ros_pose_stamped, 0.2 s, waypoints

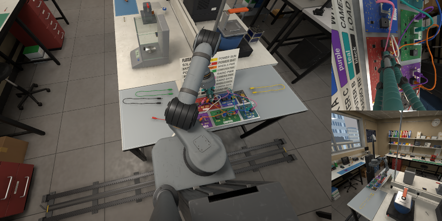R 447 -251 920, -32 -35 -88, -60 -65 47, 15. Base. Camera 1 158 1706, 46 -8 -89, -17 -98 0
pose: {position: {x: 0.4467, y: -0.2506, z: 0.9199}, orientation: {x: 0.903, y: -0.355, z: -0.086, w: 0.226}}
gripper: {position: 0.0151}
base: {forward: 0.0000, left: 0.0000, turn_left: 0.000}

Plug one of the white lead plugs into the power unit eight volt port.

pose: {position: {x: 0.4467, y: -0.2506, z: 0.9189}, orientation: {x: 0.904, y: -0.355, z: -0.085, w: 0.222}}
gripper: {position: 0.0056}
base: {forward: 0.0000, left: -0.0002, turn_left: 0.000}
